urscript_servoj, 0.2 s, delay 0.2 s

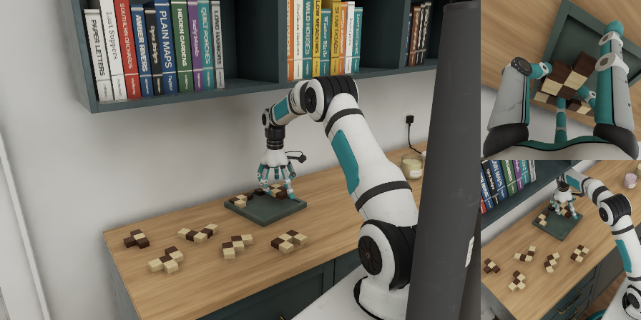R joints 28 44 69 0 67 -86, 647 -307 59, 0 0 -100, 52 86 0, 59, tips 0 -37 147, 95 -30 143, 23 31 147, -21 30 146, -93 -30 143. Torso joints 616. Base. Camera -170 560 564, 72 -62 -32, -66 -75 -4
servoj([0.4809, 0.7607, 1.2072, -0.0021, 1.1686, -1.5058])
rq_move(160)
set_thumb([0.000, -0.037, 0.147])
set_index([0.095, -0.030, 0.143])
set_middle([0.023, 0.031, 0.147])
set_ring([-0.021, 0.030, 0.146])
set_little([-0.093, -0.030, 0.143])
set_torso([0.616])
set_base([0.000, 0.000, 0.0000])

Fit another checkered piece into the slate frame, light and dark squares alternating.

servoj([0.4891, 0.7658, 1.2071, -0.0016, 1.1643, -1.5491])
rq_move(184)
set_thumb([0.000, -0.027, 0.143])
set_index([0.100, -0.032, 0.139])
set_middle([0.017, 0.022, 0.144])
set_ring([-0.017, 0.026, 0.144])
set_little([-0.090, -0.029, 0.145])
set_base([0.000, 0.000, -0.0002])
